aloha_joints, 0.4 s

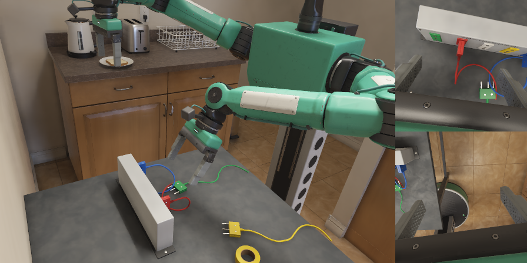R joints 120 45 -107 83 -70 98 -143, 639 -315 356, 0 0 -100, 0 -100 0, 110. L joints 101 32 -105 110 -115 69 -103, 629 86 169, 50 -7 -87, -13 -99 0, 110. Torso joints 656. Camera 1017 574 638, -57 -65 -50, -78 62 8
[1.756, 0.565, -1.832, 1.919, -2.002, 1.205, -1.799, 1.00, 2.100, 0.781, -1.863, 1.454, -1.216, 1.702, -2.499, 1.00, 0.656]

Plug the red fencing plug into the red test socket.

[1.789, 0.573, -1.809, 1.936, -1.957, 1.235, -1.811, 1.00, 2.100, 0.781, -1.863, 1.453, -1.216, 1.702, -2.499, 1.00, 0.656]
